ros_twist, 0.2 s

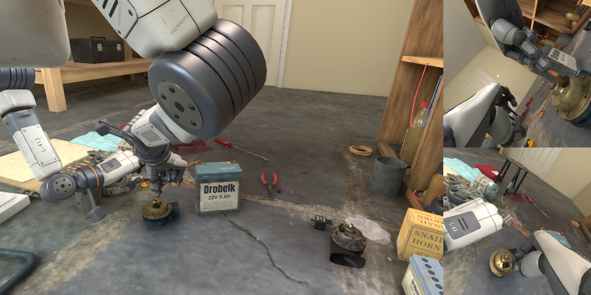R 240 86 101, -9 11 -99, 69 72 2, 0, tips 16 40 125, 17 51 125, 7 44 64, -10 42 57, -22 41 52. L 230 205 85, 60 51 -62, -71 -2 -71, 11, tips 17 -29 107, 18 -65 108, 6 -44 74, -10 -41 66, -21 -39 60. Camera 116 -474 441, 43 83 -37, 89 -44 4

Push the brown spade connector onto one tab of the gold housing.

right_twist: {linear: {x: -0.001, y: -0.001, z: 0.002}, angular: {x: 0.00, y: 0.00, z: 0.00}}
right_gripper: {position: 0.000}
right_thumb: {thumb_x: 0.000, thumb_y: 0.000, thumb_z: 0.000}
right_index: {index_x: 0.000, index_y: 0.000, index_z: 0.000}
right_middle: {middle_x: 0.000, middle_y: 0.000, middle_z: 0.000}
right_ring: {ring_x: -0.005, ring_y: 0.004, ring_z: -0.002}
right_little: {little_x: 0.000, little_y: 0.000, little_z: 0.000}
left_twist: {linear: {x: 0.000, y: 0.000, z: 0.000}, angular: {x: 0.00, y: 0.00, z: 0.00}}
left_gripper: {position: 0.011}
left_thumb: {thumb_x: 0.000, thumb_y: 0.000, thumb_z: 0.000}
left_index: {index_x: 0.000, index_y: 0.000, index_z: 0.000}
left_middle: {middle_x: 0.000, middle_y: 0.000, middle_z: 0.000}
left_ring: {ring_x: 0.000, ring_y: 0.000, ring_z: 0.000}
left_little: {little_x: 0.000, little_y: 0.000, little_z: 0.000}
